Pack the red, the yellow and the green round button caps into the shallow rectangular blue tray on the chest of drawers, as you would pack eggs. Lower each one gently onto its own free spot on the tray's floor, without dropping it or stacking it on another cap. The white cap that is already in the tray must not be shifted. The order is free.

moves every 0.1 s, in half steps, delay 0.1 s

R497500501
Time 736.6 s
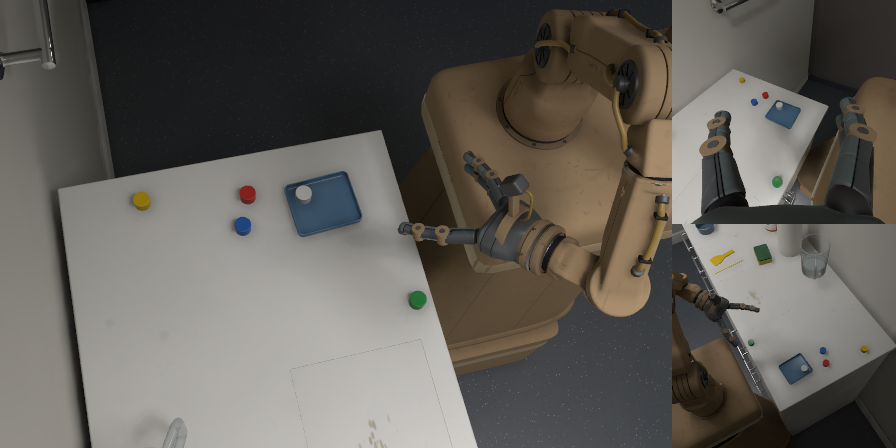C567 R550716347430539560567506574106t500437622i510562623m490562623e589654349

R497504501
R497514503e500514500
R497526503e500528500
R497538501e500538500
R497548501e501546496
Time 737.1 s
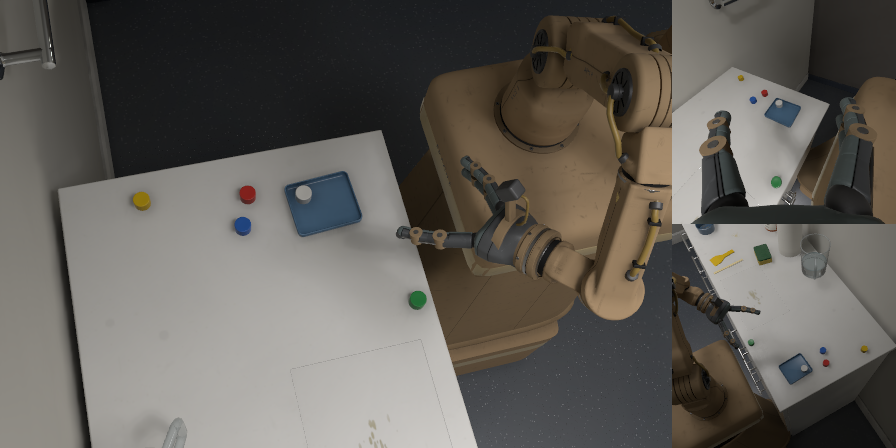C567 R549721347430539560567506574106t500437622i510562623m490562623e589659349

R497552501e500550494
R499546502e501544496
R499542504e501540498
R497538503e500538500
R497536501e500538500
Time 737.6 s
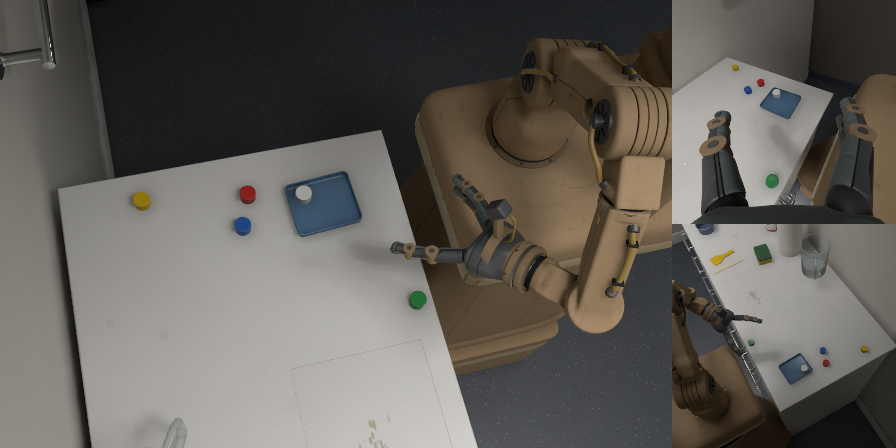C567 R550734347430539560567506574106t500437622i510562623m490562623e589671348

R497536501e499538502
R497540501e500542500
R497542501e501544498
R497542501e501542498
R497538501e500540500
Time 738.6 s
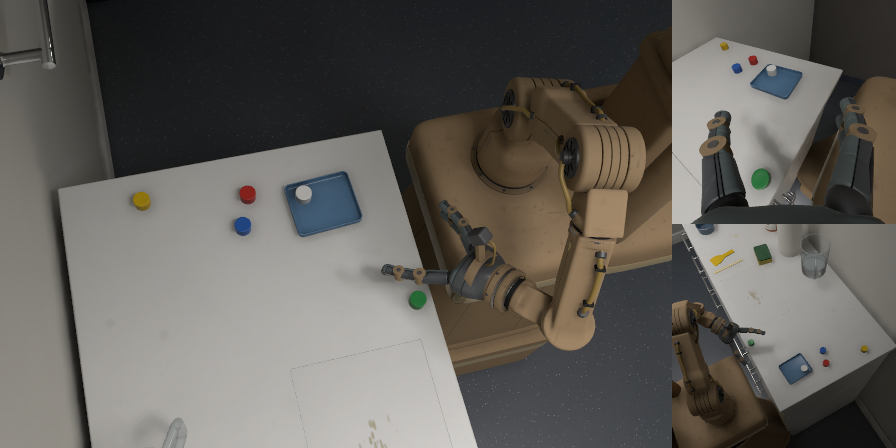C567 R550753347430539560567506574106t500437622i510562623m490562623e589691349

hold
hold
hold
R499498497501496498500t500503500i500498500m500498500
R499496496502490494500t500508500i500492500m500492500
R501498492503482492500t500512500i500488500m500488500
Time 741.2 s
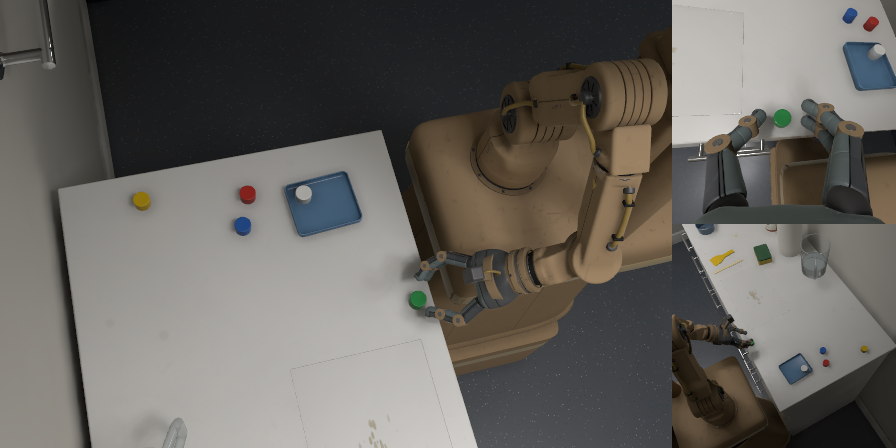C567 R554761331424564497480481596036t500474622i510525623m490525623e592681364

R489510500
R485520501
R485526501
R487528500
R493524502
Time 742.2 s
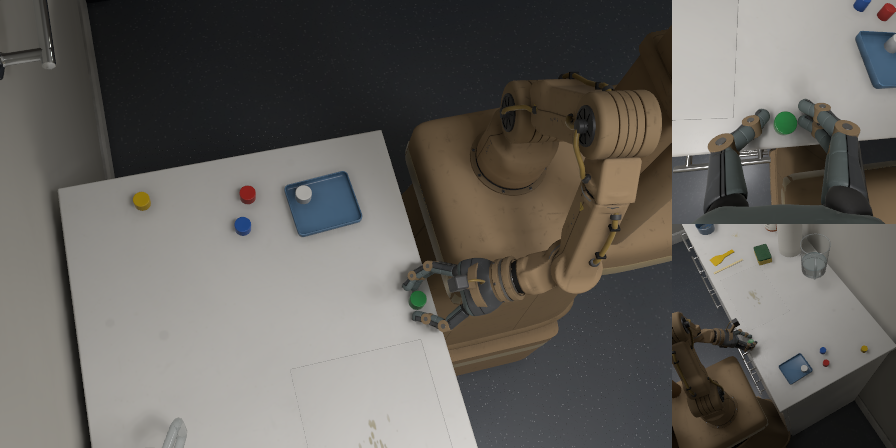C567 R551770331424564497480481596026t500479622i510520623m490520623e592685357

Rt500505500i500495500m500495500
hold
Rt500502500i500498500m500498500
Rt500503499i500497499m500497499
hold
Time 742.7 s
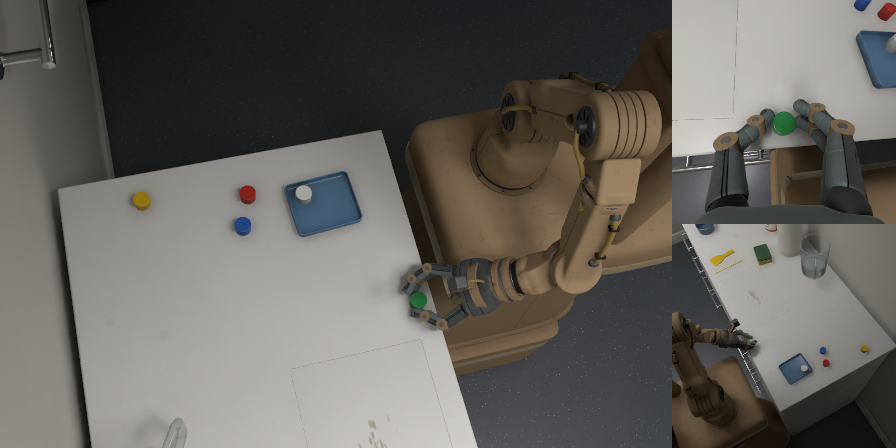C567 R551770331424564497480481596019t500483622i510516623m490517623e592685357

Rt500503499m500496499
hold
R497500503i500499500
hold
hold
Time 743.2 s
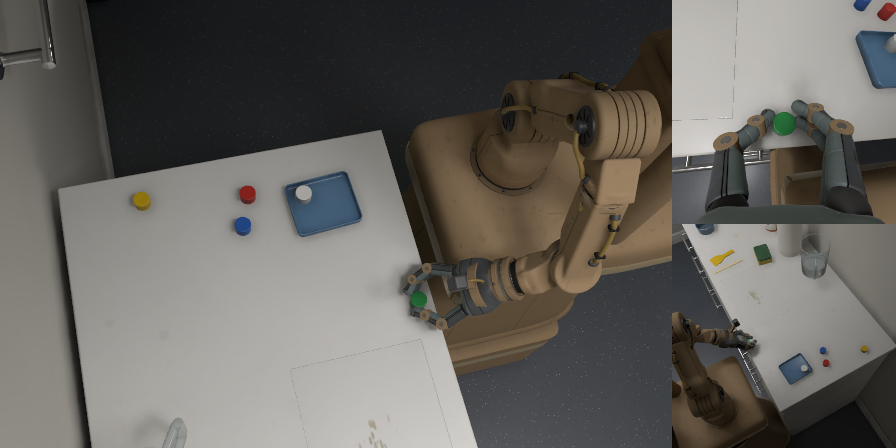C567 R551770331424564497480481596017t500484622i510514622m490516623e591685357

hold
R497488501
R494476504
R483472519500508500500
R469470540500518500500
R455470556500524500500
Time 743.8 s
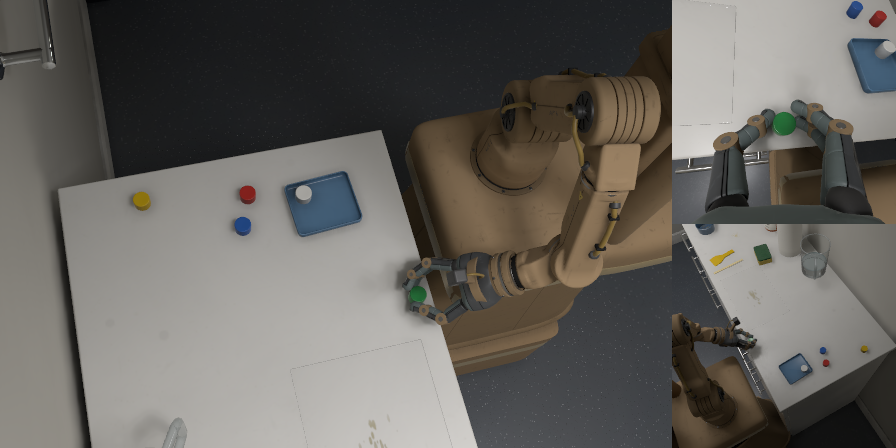C567 R548765334424565500484481597017t500484622i510513622m490516623e589682363

R444472569499528502500
R438478578501532503500t500503499i500499500m500496499
R435484581502534501500t500504499
R433490582502534501500i500498500m500495499
R433496582501534503500t500504499
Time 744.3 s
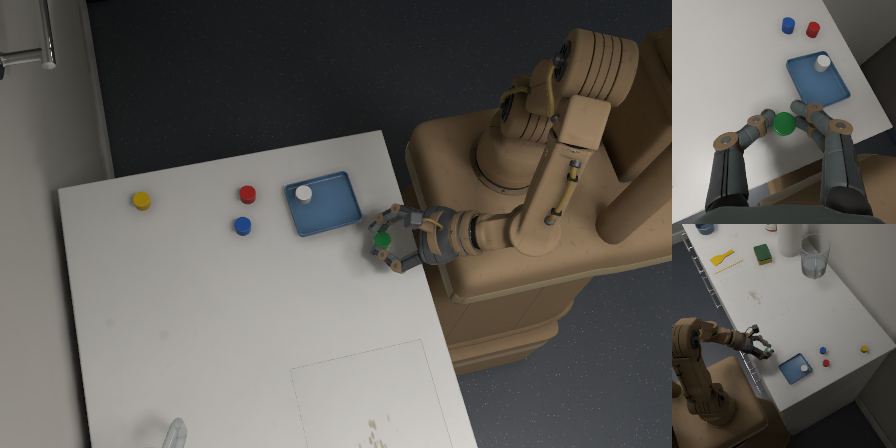C567 R533759354427565522512481597016t500484622i510513622m490516623e582678372

R439504576499530502500
R446508568500528500500t500504499m500494498
R459510551502522501500
R472512532501514503500
R485508518
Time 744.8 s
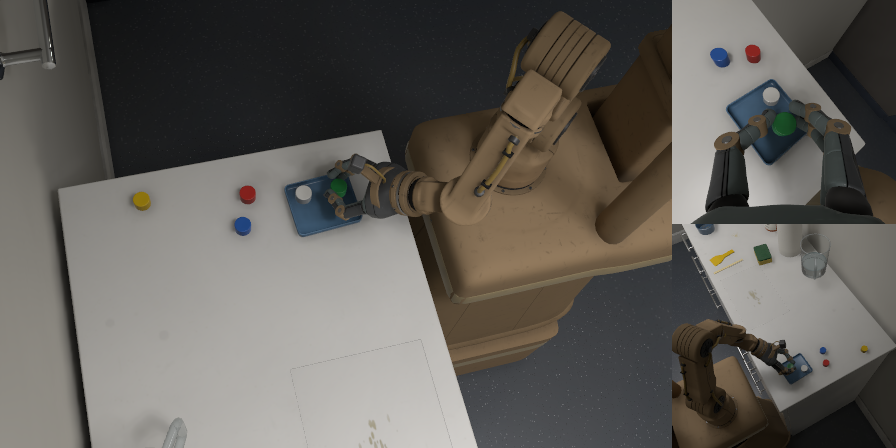C567 R519760372434565539535481592015t500485622i510512622m490516623e575679373

hold
hold
hold
R500510500
R500520500
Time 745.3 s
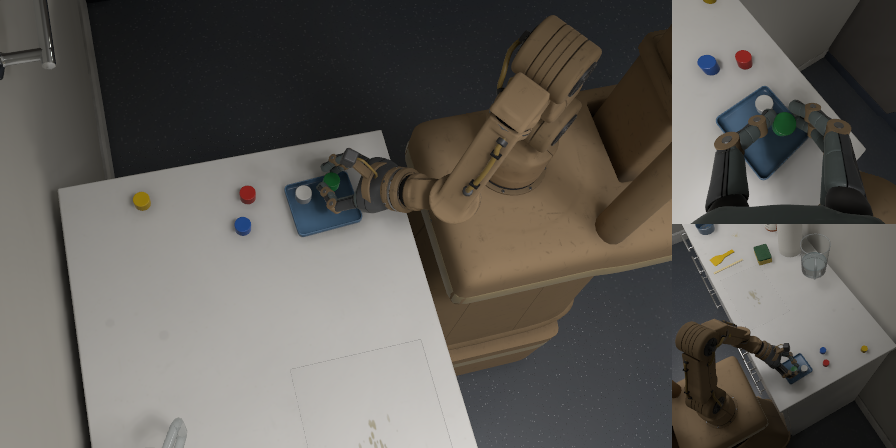C567 R519761373434564540537481591015t500485622i510512622m490516623e574680372

R499526502501502498500
R499526502
R499522502
R500516500
R497510501
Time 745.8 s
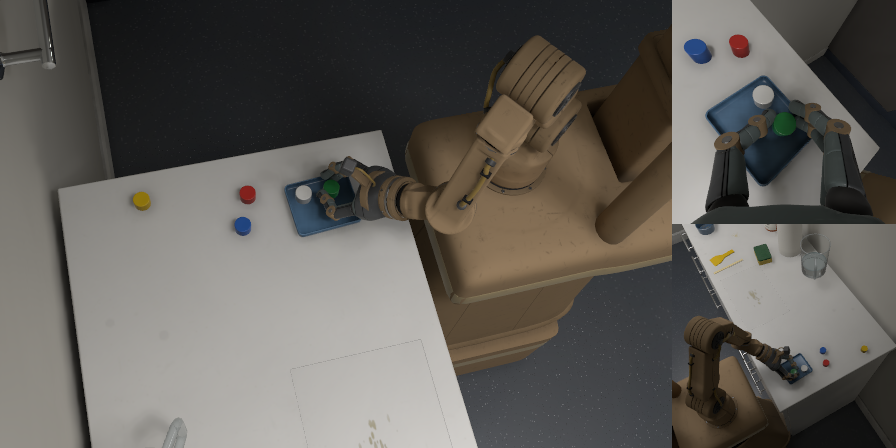C567 R519767373435564541537480591015t500485622i510512622m490516623e570683367

R497506501t500503499m500495499
R499504502t500501500m500498500
R499504502t500499500i500501500m500501500
Rt500498500i500502500m500501500
Rt500498500i500503500m500502500
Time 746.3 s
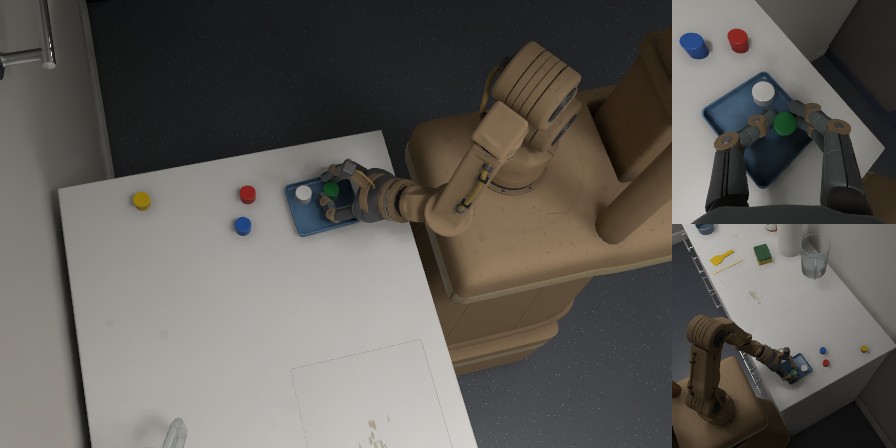C567 R519769373435564541537480591017t500484622i510512622m490518624e569683367

Rt500497500i500503500m500502500
Rt500496500i500504500m500504500
Ri500506500m500502499
hold
R497494501i500504501
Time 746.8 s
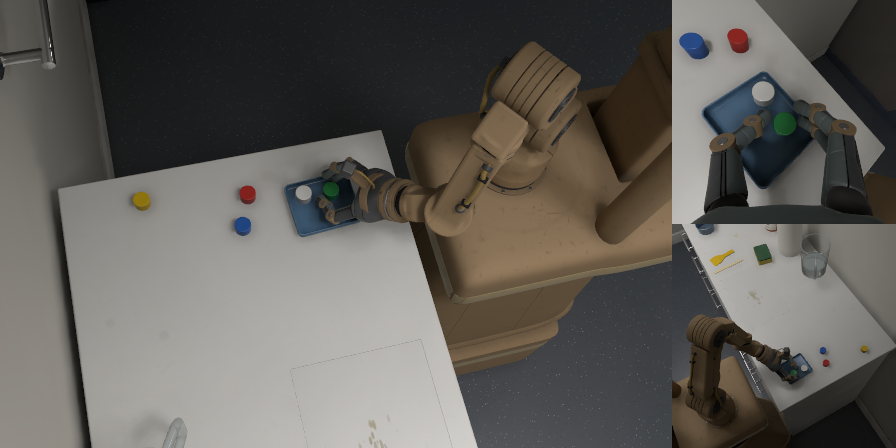C567 R519769373435564541537480591025t500479622i510518622m490520623e569683367

R497488501
R499478502
R499470502t500499500i500501500m500501500
R487468500500494500500t500495500i500505500m500505500
R470470500501486503500
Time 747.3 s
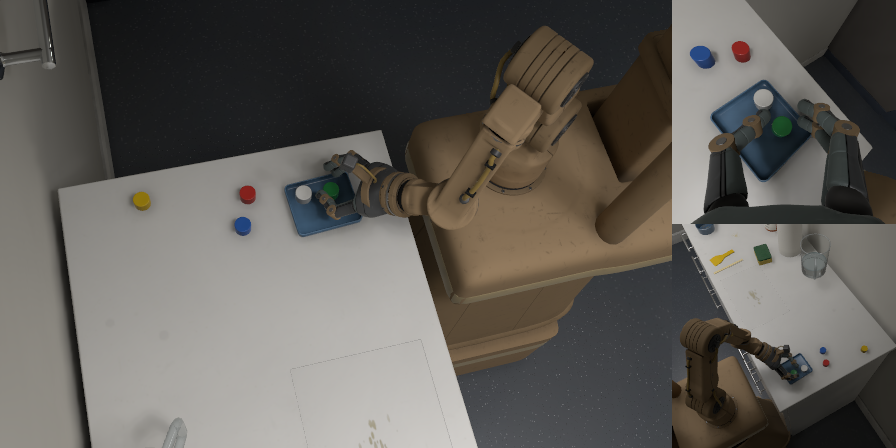C567 R518762373434564539536480591029t500478622i510521623m490521623e573680372

R452476498501478504500
R436482494501472504500
R426490493501468504500
R424500494501466504500
R434508496501470504500
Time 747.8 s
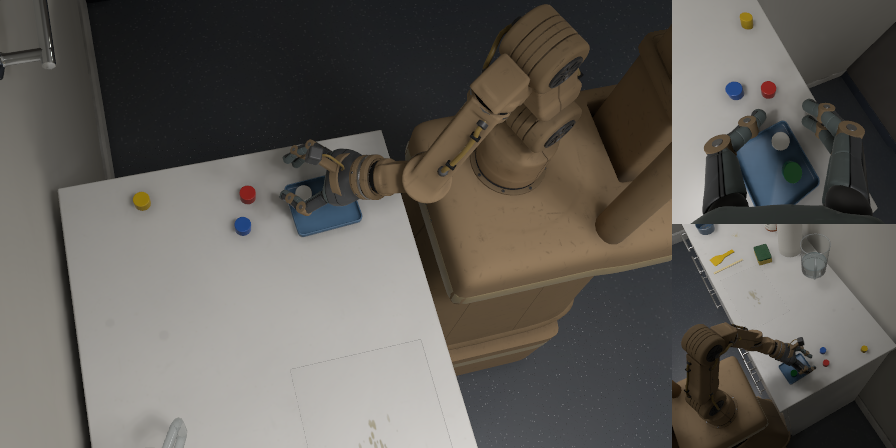C567 R501758371424562521512481597036t500474622i510525623m490525623e569680376

R446512496501476503500
R461514497501482503500
R475512498499488502500
R487508500499492502500
hold
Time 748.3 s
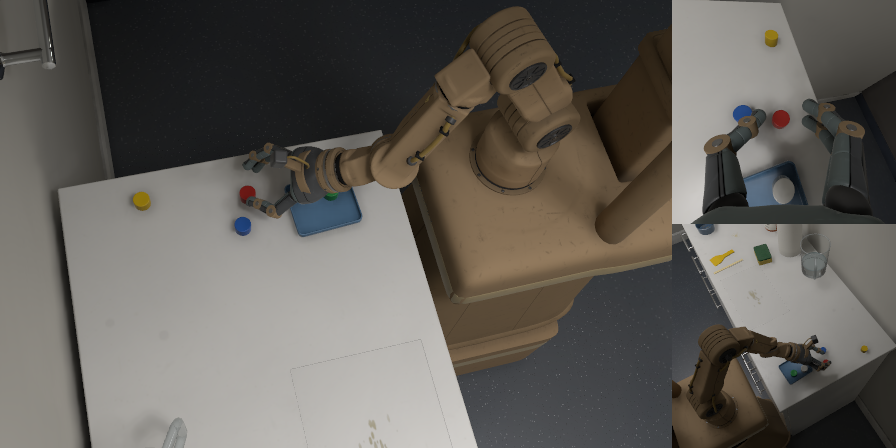C567 R492761370421560510497480598037t500474622i510525623m490525623e563683377

hold
R497502501
R491512501
R487522502
R485528501
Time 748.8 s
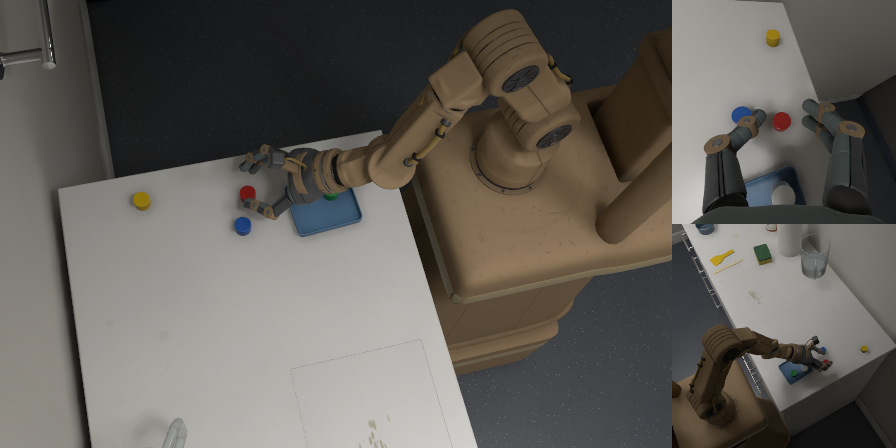C567 R490764370420560510497480598037t500474622i510525623m490525623e560684376

R489528502
R493524502
R497518501t500502500i500497500m500498500
R499512502t500508500i500491500m500492500
R499508502t500507500i500494500m500494500
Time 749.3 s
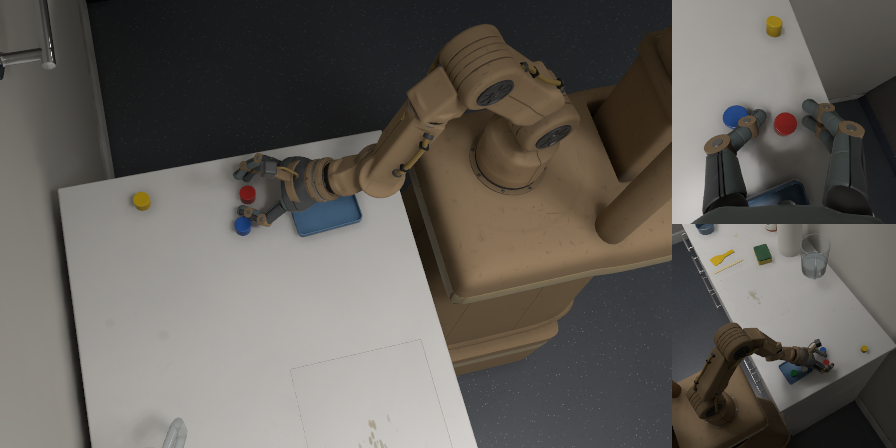C567 R488769370420560510497480598033t500476622i510523623m490523623e555688374

Rt500504499i500497499m500497500
Rt500501500i500498500m500499500
Rt500504500i500495500m500496500
Ri500496500
Ri500496500m500496500
Rt500501500i500499500m500499500
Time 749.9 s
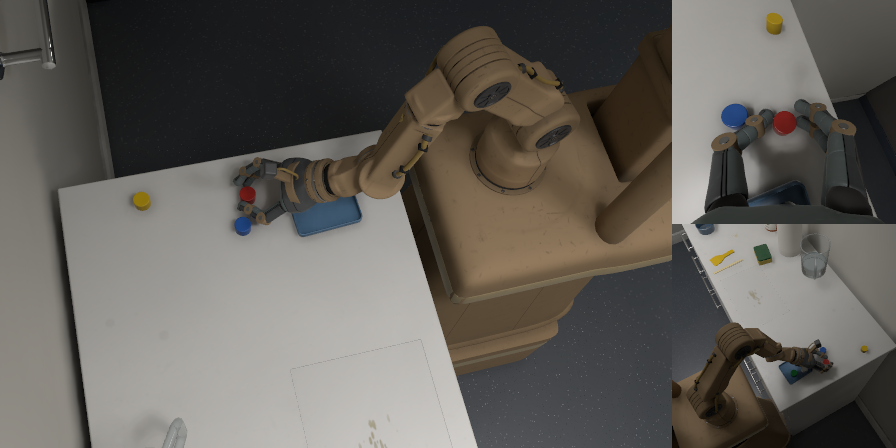C567 R488770370421560510497480598019t500483622i510516623m490517623e555688374

R497498501t500503499i500497499m500497499
R497492501
R499484502
R499474502
R499468502
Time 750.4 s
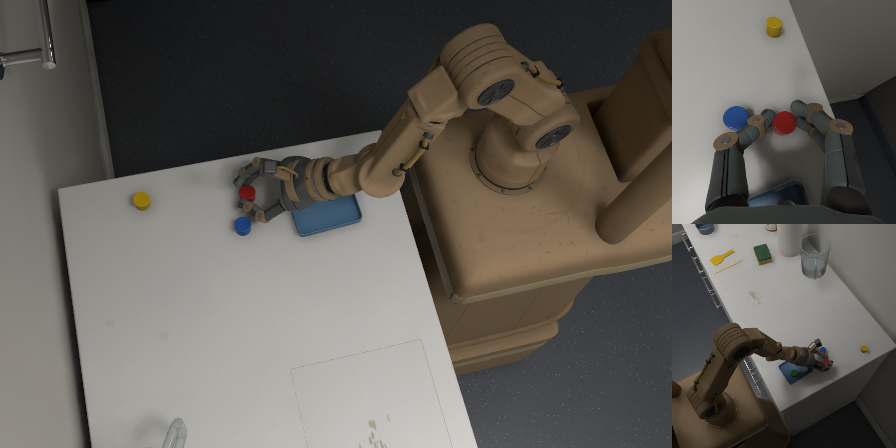C567 R488767370421560510497480598017t500484622i510513622m490517623e558686375

R504472499500506500500
R511480498500512500500
R522482493500518500500
R531482492500524500500
R540482489500528500500
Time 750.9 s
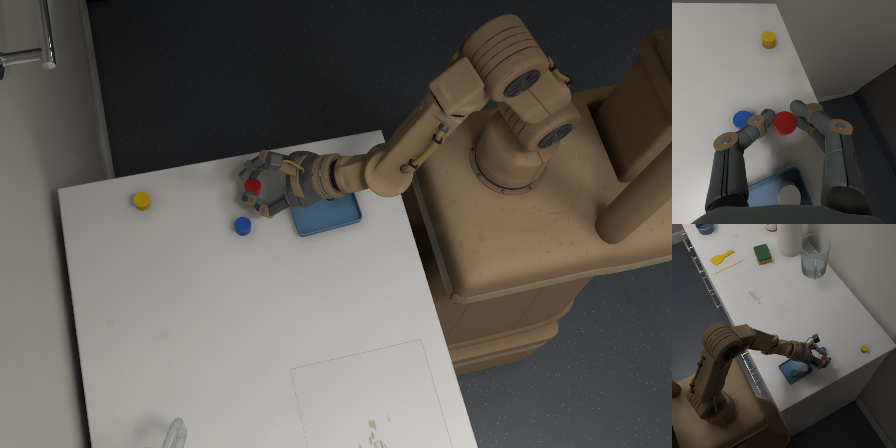C567 R492760369422560518507480598016t500484622i510513622m490517623e564683374

R550486486499532497500
R557492484499536497500t500503499i500499500m500496499
R557500484500536500500t500504499
R552508485500534500500i500498500
R544512488501530498500m500495499
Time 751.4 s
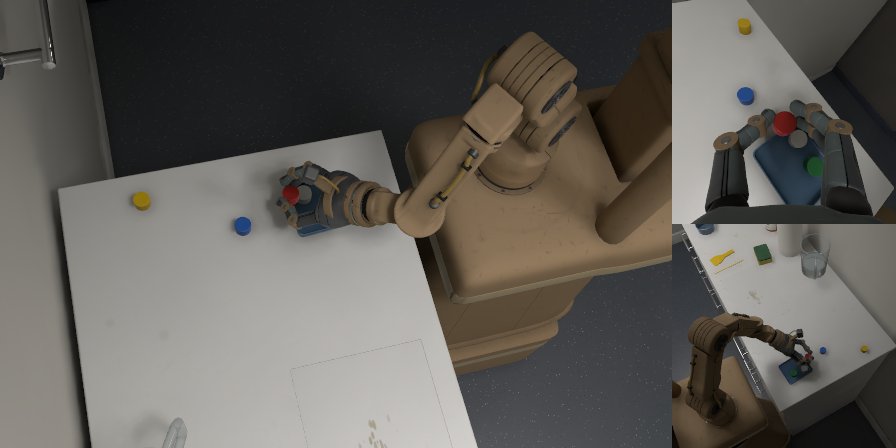C567 R506758365430560539534480592016t500484622i510512622m490517623e569683368

R532512492501524498500
R520510497500516500500t500504499
R509506499498508499500
hold
hold
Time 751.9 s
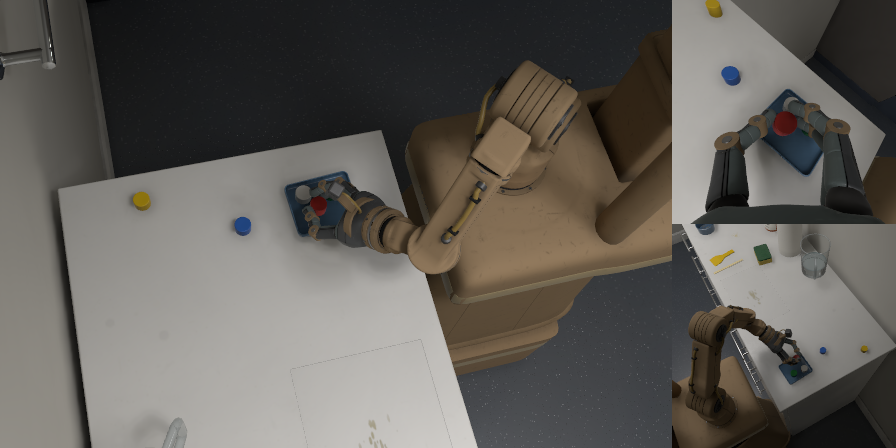C567 R514760363439561551551480584014t500485622i510511622m490517623e569686362

R500512500500502500500i500499500m500493498
R500524500
R500528500502502501500
R500526500500502500500
R500522500
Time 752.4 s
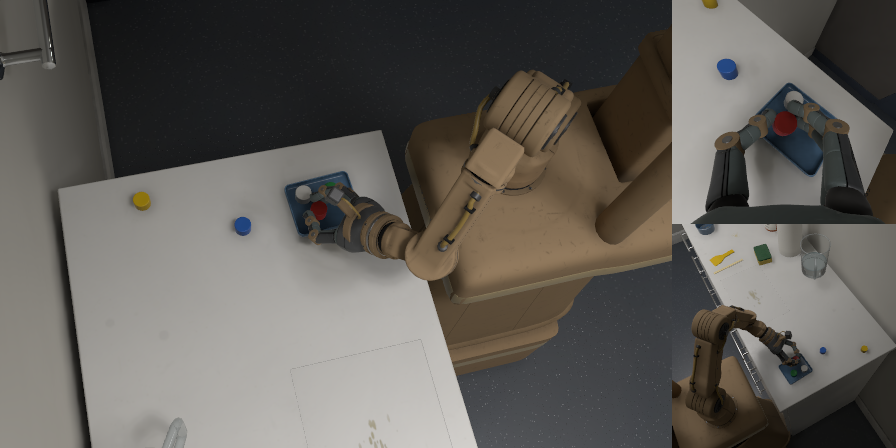C567 R514765363440560553552480583014t500485622i510510622m490517623e567689359

R499516502
R499510502
R499506502t500503499m500495499
R497504501t500501500m500498500
Rt500499500i500501500m500501500
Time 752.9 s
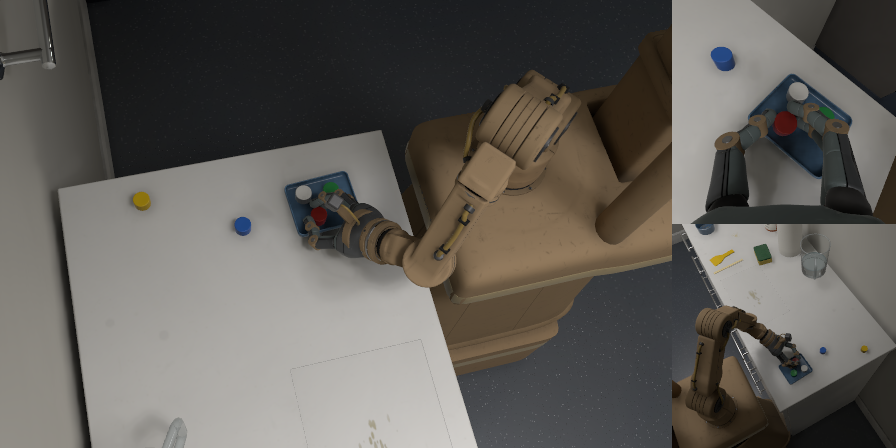C567 R515769363440560552552480583014t500485622i510510622m490517623e566690357

R499502502t500498500i500502500m500501500
Rt500498500i500503500m500502500
Rt500497500i500503500m500503500
Rt500496500i500504500m500504500
Ri500507501m500502500
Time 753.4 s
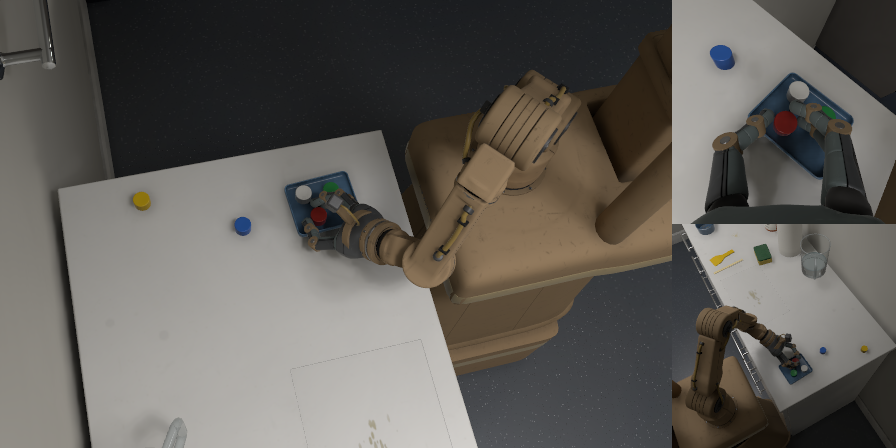C567 R515769363440560552552480583021t500481622i510513622m490521624e566690357

Ri500507501m500500499
R497496501
R497488501t500499500
R499480502i500502500
R499472502
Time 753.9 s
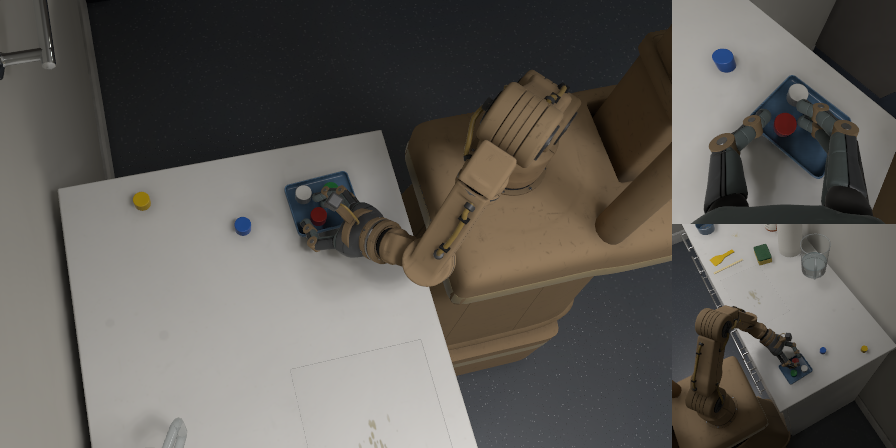C567 R515766362440560552552480583027t500479622i510520623m490521623e567689359

R489468502502496501500t500495500i500506500m500505500
R464472504502490501500i500505500
R440478506501480503500
R421482506502474505500
R411484507502470507500
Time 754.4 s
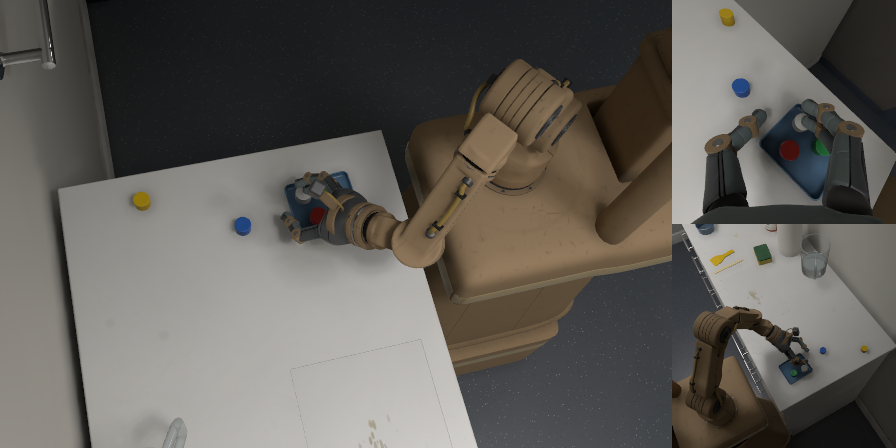C567 R503759363433559545541479589036t500474622i510525623m490525623e565686364

R404490508502468507500
R401494510502466507500
R400498507502464507500
R400502507502466507500
R400506507502466507500
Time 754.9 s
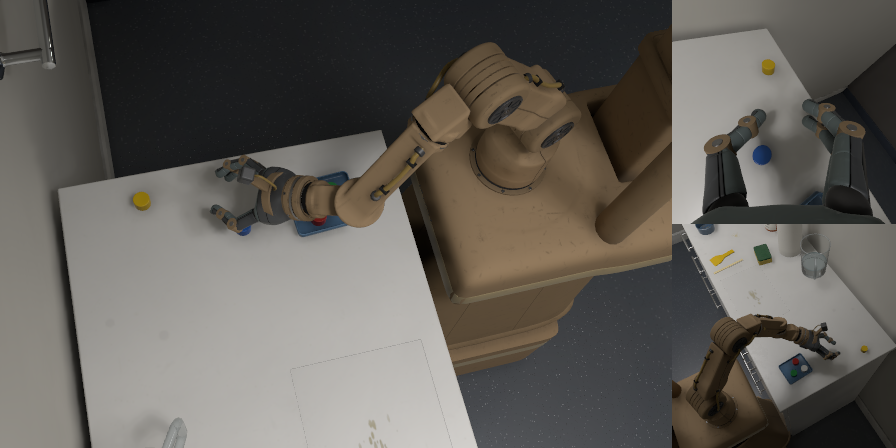C567 R476758365419554523514479597037t500474622i510525623m490525623e555690370

R404510508502466507500
R413514507501470504500
R430514505501476504500
R452512504501482504500
R471510503499488502500
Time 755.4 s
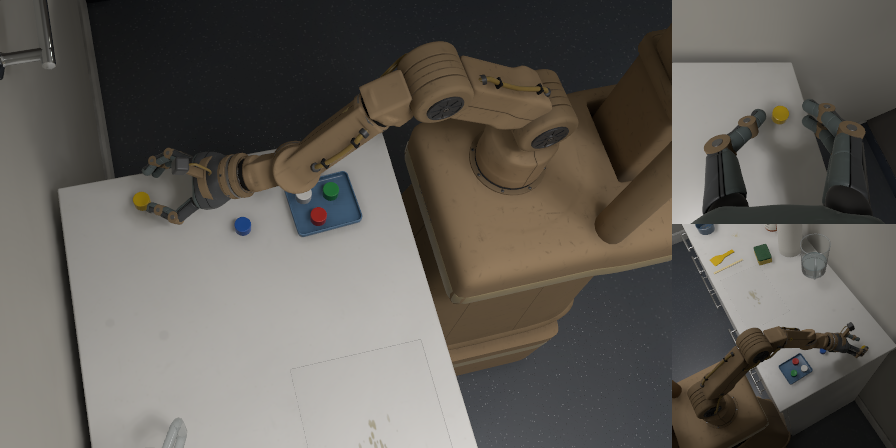C567 R455761366414550504491478597037t500474622i510525623m490525623e544699376

hold
R497500501
R499500502
hold
R496504501
R489514500
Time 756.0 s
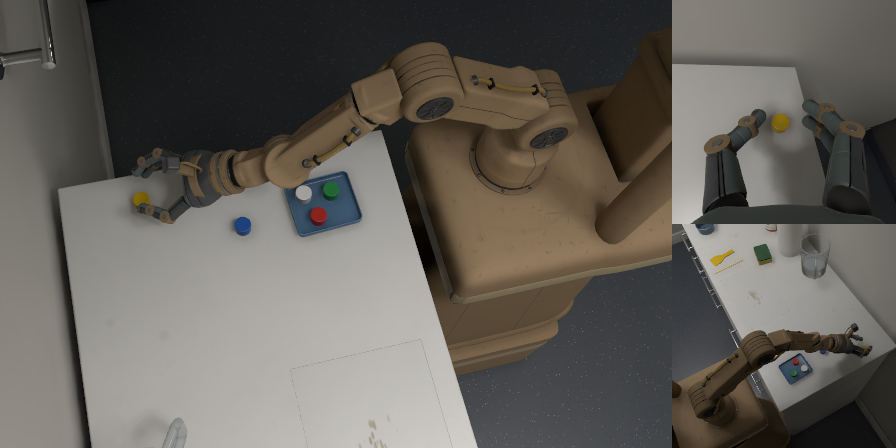C567 R453762366413550501489478597037t500474622i510525623m490525623e542700377

R487524500
R487526502
R489524500
R496520501
R499516502t500505500i500495500m500496500
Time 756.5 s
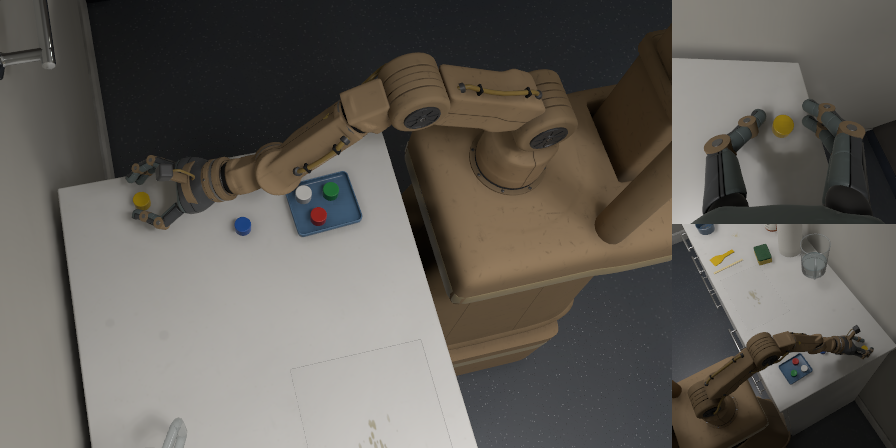C567 R450768366414550502489478597037t500474622i510525623m490525623e539706376

R499510502t500510500i500490500m500490500
R499506502t500509500i500492500m500491500
Rt500504499i500497499m500497499
Rt500501500i500499500m500499500
Rt500501500i500499500m500498500
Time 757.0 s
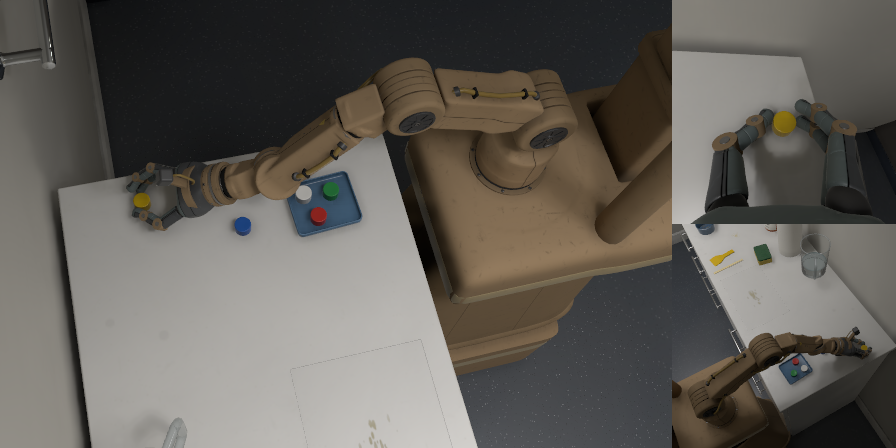C567 R450770366413550501489478597021t500482622i510517623m490518623e539707376

Rt500504499i500497500
Rt500505498i500496499m500496499
hold
Rt500503499
Rt500502500
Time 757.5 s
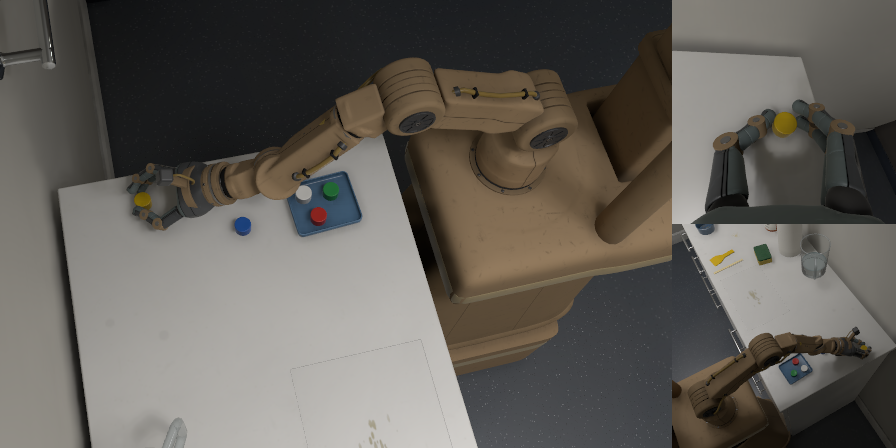C567 R451770366414550501489478597016t500485621i510514622m490517623e539707376

R501500503m500496499
hold
hold
Rt500503499i500499500
hold
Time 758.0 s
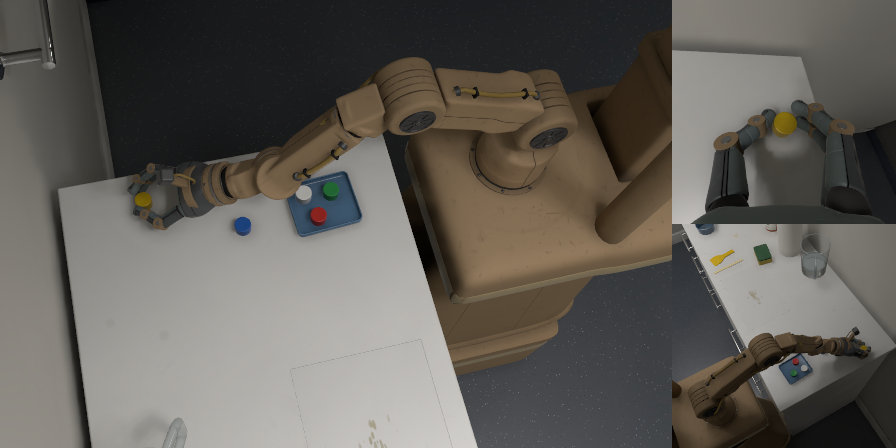C567 R451770366413550501489478597016t500485621i510513622m490517623e539707376

R499498502m500496499
R499490502
R501480503
R520474503500504500500
R544472503500508500500
R565474502500512500500
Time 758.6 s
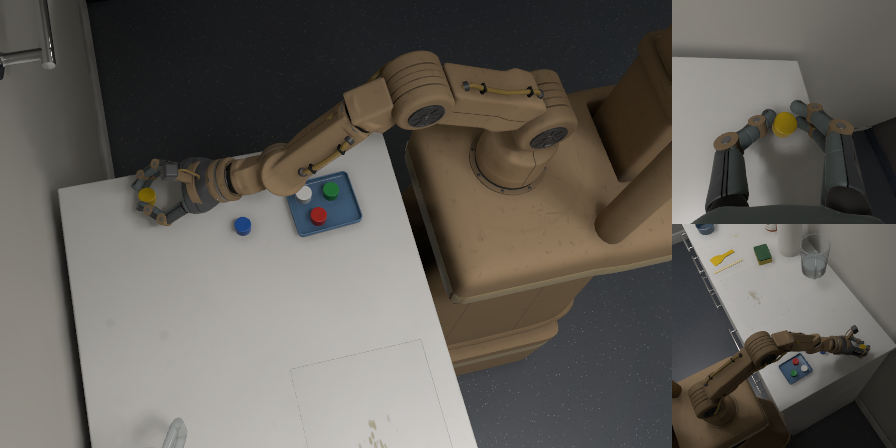C567 R455764366414550504492478597016t500485621i510513622m490517623e543701375

R582478503500516500500
R592480503500516500500
R599484503500516500500
R601488504500518500500m500495499
R601490504501520498500
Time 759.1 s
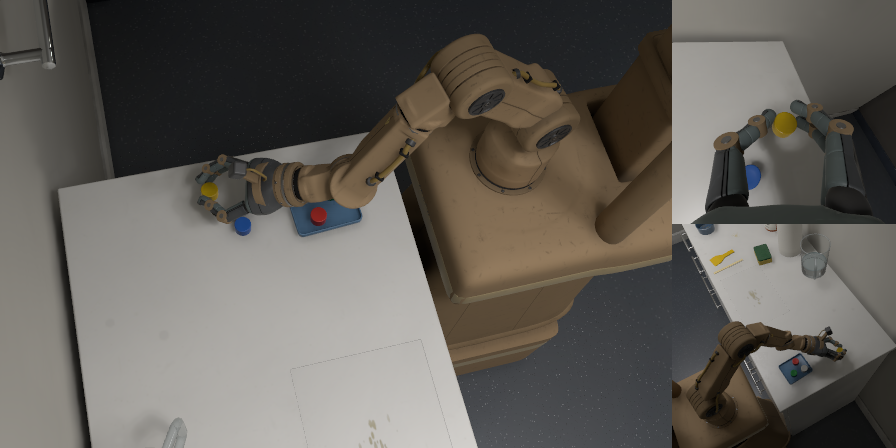C567 R481759366415549516506478597016t500485621i510513622m490517623e557688372

R601494504501520498500
R600498506501518498500
R600502506501518498500
R599504503500518500500
R590508502500518500500
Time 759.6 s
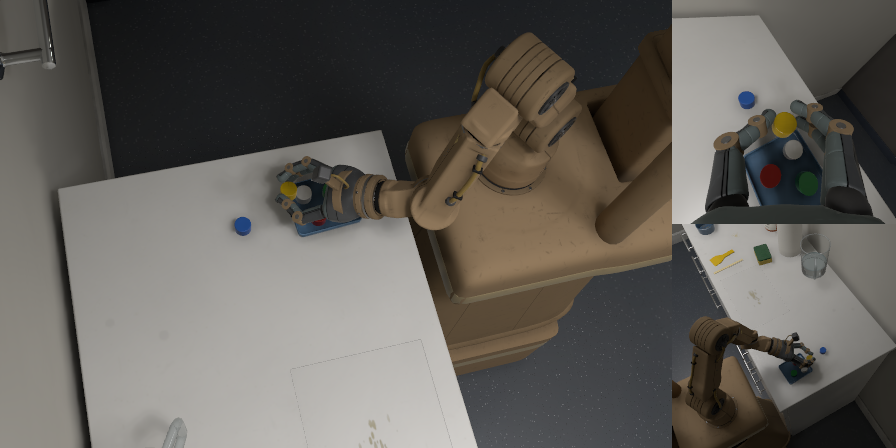C567 R509758367418549530522478595016t500485621i510513622m490517623e570682368

R580510503499516497500
R560512504501512498500
R541510504501510498500
R521508501
hold
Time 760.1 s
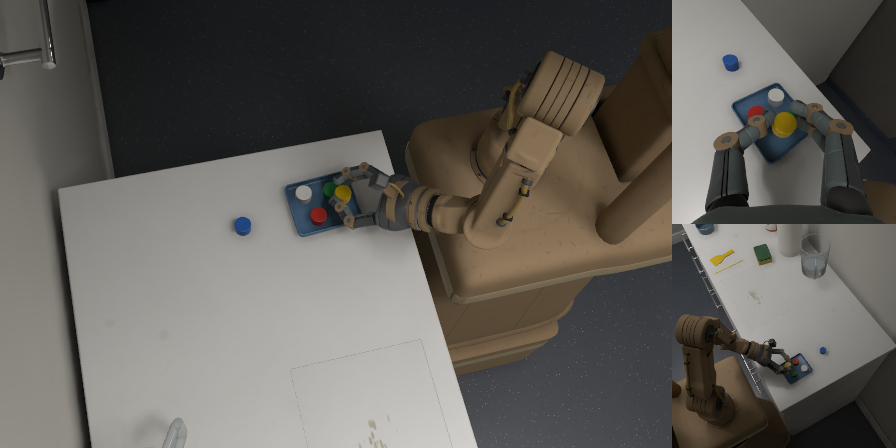C567 R524761368422550538531478592016t500485621i510513622m490517623e576683364

R499500502
hold
R497502501
R498510499500498500500
R500520500500496500500
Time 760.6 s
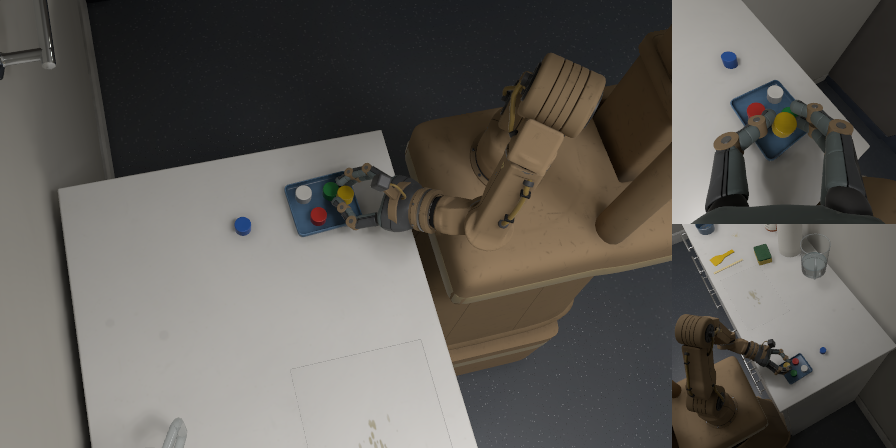C567 R524761368422550538531478592016t500485621i510513622m490517623e576683363

R500526500
R500526500498496499500
R500522500
R499516502
R499512502
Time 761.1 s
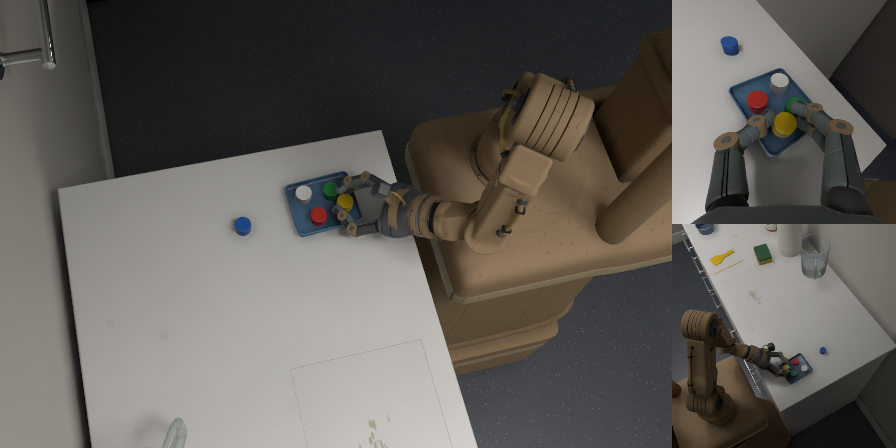C567 R524767367421550536528478593016t500485621i510513622m490517623e573687357

R499508502t500502500m500496499
R497504501t500501500m500498500
R497502501t500499500m500501500
Ri500502500
Rt500498500i500503500m500502500
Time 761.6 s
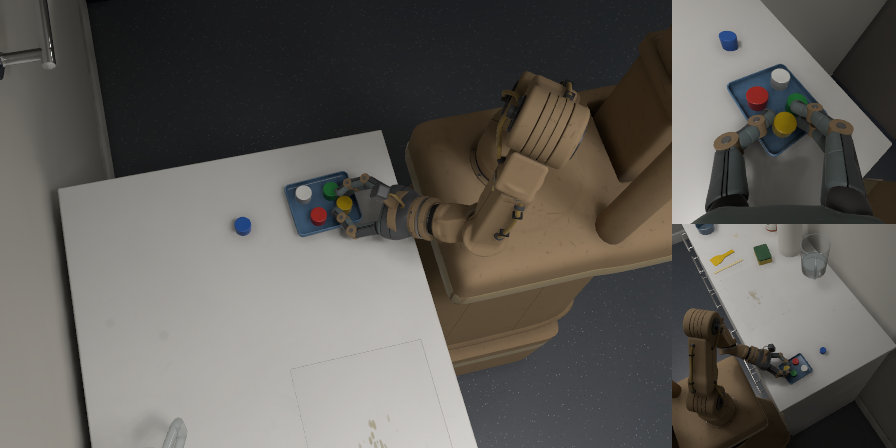C567 R524769367421550536529478593018t500484622i510513622m490518623e573688356

Rt500497500i500504500m500503500
hold
Rt500497500i500504501m500501500
R497494501
R497486501t500498500i500503501
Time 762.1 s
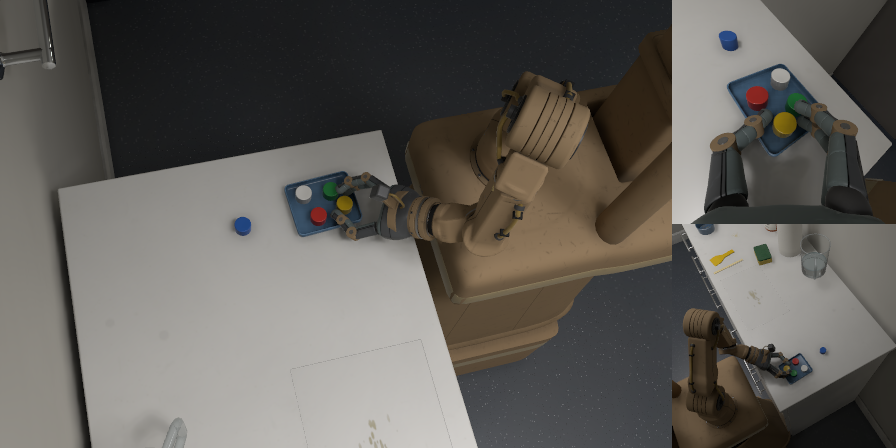C567 R524768367421550536528478593025t500480622i510518623m490520623e573687357

R499476502
R499464502t500497500i500503500m500502500
R497450501t500492500i500509500m500508500
R497438501t500487500i500514500m500513500
R497434501t500483500i500518500m500517500
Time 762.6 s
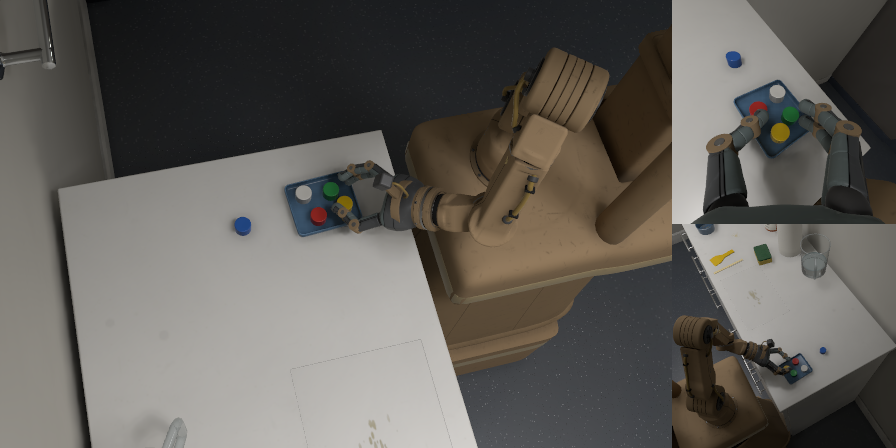C567 R524757367421550535528478593038t500473622i510526623m490526623e579680368

R497434501t500481500i500519500m500519500
R497446501t500481500i500519500m500519500
R497460501t500485500i500515500m500516500
R497476501
R497488501
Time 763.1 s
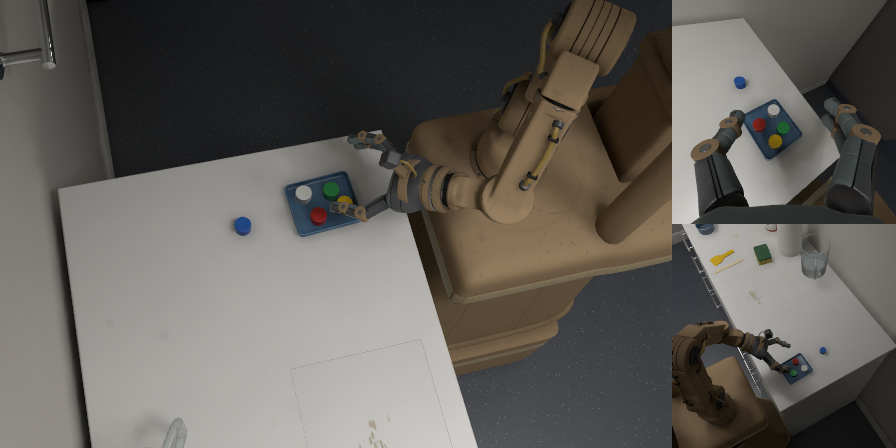C567 R524744367421550536528478593086t500449622i510550623m490550624e584676380

hold
hold
hold
hold
hold
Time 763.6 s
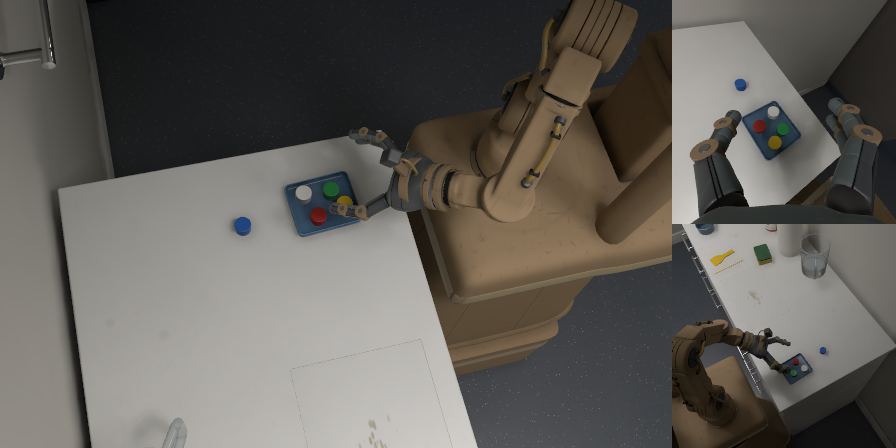C567 R524743367421550536528478593089t500448622i510551623m490552624e584676381

hold
hold
R497500501
hold
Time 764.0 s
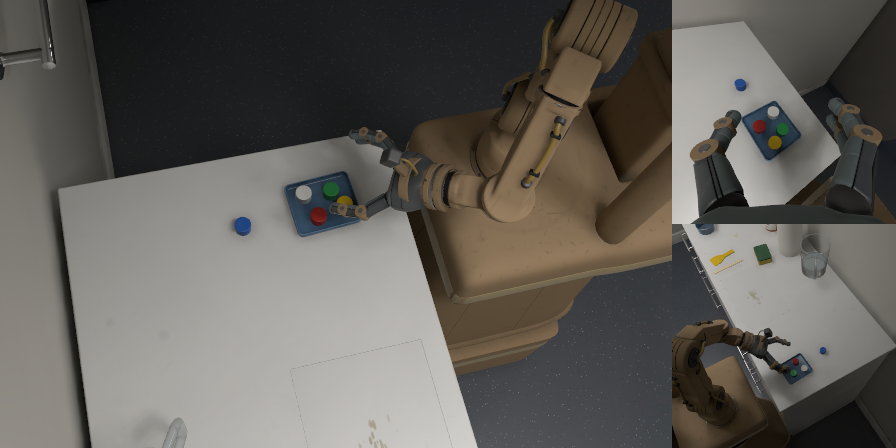C567 R524743367421550536528478593089t500448622i510551623m490552624e584676380

hold
hold
hold
hold
hold
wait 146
done
